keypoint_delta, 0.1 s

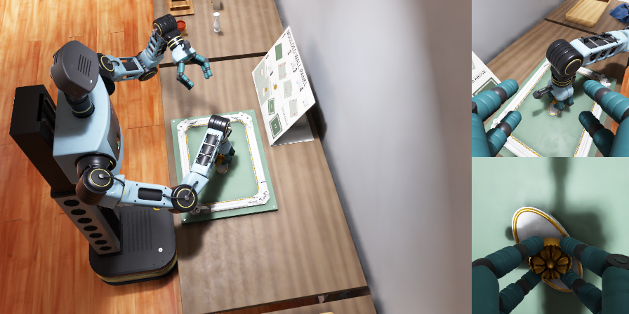R -50 1440 885, 0 100 -1, 94 -1 -35, 14, tips 21 -14 128, 19 17 130, -19 17 130, -19 -17 130. L -125 1138 1030, 53 53 -66, -78 0 -63, 63, tips 19 40 131, 19 -39 131, -19 -39 131, -19 39 131. Base. Camera 1486, 1 85 53, 100 -1 0

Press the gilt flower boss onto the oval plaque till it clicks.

R501500499513499497486500506t498527483i500457468m500457469r500543468 L502500500503500503496500498t500500500i500500500m500500500r500501500 B500500500
